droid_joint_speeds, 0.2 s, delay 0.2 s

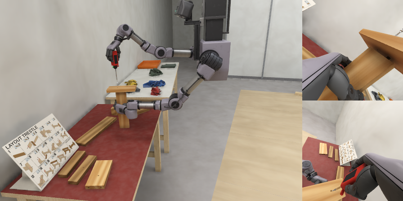R joints 90 -17 43 17 -100 -25, 693 -20 566, 0 -4 -100, 65 76 -3, 35, tips 15 23 124, 23 73 126, 5 73 125, -13 72 122, -32 67 109. L joints 34 -7 56 82 -47 0, 677 -32 216, 3 -100 -5, -100 -3 -2, 73, tips 16 -5 124, 25 -93 125, 5 -93 126, -15 -93 122, -38 -94 107. Torso joints 522. Base. Camera 279 1514 801, 10 -93 -34, -99 -9 -6

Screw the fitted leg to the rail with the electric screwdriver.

[-0.15, -0.02, 0.15, -0.05, -0.01, -0.02, 0.78, 0.000, 0.000, 0.000, 0.000, 0.000, 0.000, 0.000, 0.000, 0.000, 0.000, 0.000, 0.000, 0.000, 0.000, 0.000, 0.00, 0.00, -0.01, 0.00, 0.00, 0.00, 0.39, 0.000, 0.000, 0.000, 0.000, 0.000, 0.000, 0.000, 0.000, 0.000, 0.000, 0.000, 0.000, 0.000, 0.000, 0.000, 0.000, 0.000, 0.000, 0.00]
